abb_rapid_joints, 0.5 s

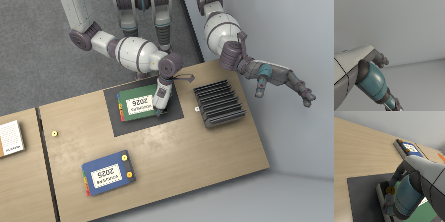R joints 16 11 -54 112 -26 -105 81, 453 30 47, 3 -2 -100, 82 -57 4, 11, tips 24 34 134, 26 77 135, 9 55 83. L joints 2 12 5 130 114 31 -3, 574 372 523, 81 -17 56, -22 -97 2, 119, tips 21 14 152, 30 -130 154, 6 -130 154. Torso joints 569. Base. Camera 703 12 1189, -19 3 -98, 13 99 1
T_ROB_R: MoveAbsJ [16.3,11.3,-53.8,111.8,-25.8,-105.4,80.8], vmax, fine, tool0;
T_ROB_R: g_MoveTo 11.4;
T_ROB_R: Set_thumb [23.9,34.3,133.8];
T_ROB_R: Set_index [26.3,77.4,135.4];
T_ROB_R: Set_middle [8.9,54.8,83.5];
T_ROB_L: MoveAbsJ [1.9,12.2,5.2,129.9,113.7,31.0,-3.1], vmax, fine, tool0;
T_ROB_L: g_MoveTo 119.0;
T_ROB_L: Set_thumb [21.4,13.5,151.9];
T_ROB_L: Set_index [29.9,-129.6,153.6];
T_ROB_L: Set_middle [5.8,-130.1,154.5];
Set_torso [568.6];
Set_base [0.0,0.0,0.0];

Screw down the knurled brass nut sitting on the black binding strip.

T_ROB_R: MoveAbsJ [27.0,32.4,-62.6,118.5,6.3,-68.3,45.0], vmax, fine, tool0;
T_ROB_R: g_MoveTo 14.8;
T_ROB_R: Set_thumb [23.8,33.3,133.8];
T_ROB_R: Set_index [25.2,81.4,135.5];
T_ROB_R: Set_middle [8.9,54.3,87.8];
T_ROB_L: MoveAbsJ [1.9,12.2,5.3,129.8,113.6,31.0,-3.0], vmax, fine, tool0;
T_ROB_L: Set_thumb [21.3,13.5,151.9];
Set_base [-0.1,0.1,0.0];
